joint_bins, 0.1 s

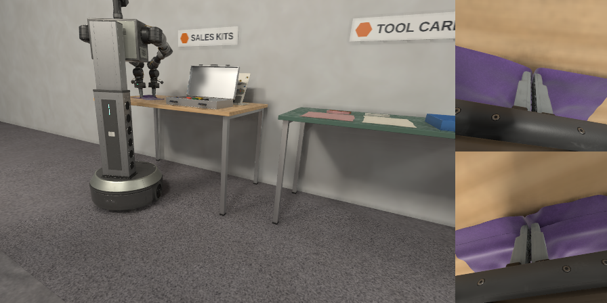R joints 85 -4 -126 63 -54 15 13, 553 -39 829, -7 4 -100, -51 -86 0, 4. L joints 82 2 -119 99 -60 -17 154, 433 33 830, 8 -4 -100, 51 86 0, 4. Torso joints 805. Base. Camera -1816 -971 1007, 96 8 -28, 9 -100 4

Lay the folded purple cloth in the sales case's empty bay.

134 130 131 134 124 131 130 0 135 129 132 135 124 133 134 0 128 128 128 128
